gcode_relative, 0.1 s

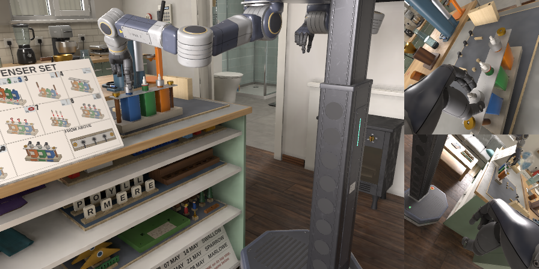R 270 -438 1094, 0 0 -100, -4 100 0, 18, tips 15 24 124, 15 70 126, 7 43 74, -10 40 66, -21 39 59. L 447 481 1043, 0 0 -100, -78 62 0, 32, tips 23 -23 125, 24 -72 126, 5 -68 125, -10 -40 58, -22 -40 52. Base. Camera -574 1143 1247, 67 -67 -32, -71 -70 -3

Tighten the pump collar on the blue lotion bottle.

T1 G91 G1 X0.0 Y0.0 Z0.0 A0.0 B0.0 C0.0 S18.0
T2 G91 G1 X1.2 Y0.0 Z15.5 A0.0 B0.0 C1.9 S37.3
T2 M100 (thumb) -1.5 0.3 0.1
T2 M100 (middle) 1.0 -1.0 0.0
T2 M100 (ring) 0.0 -1.0 3.1
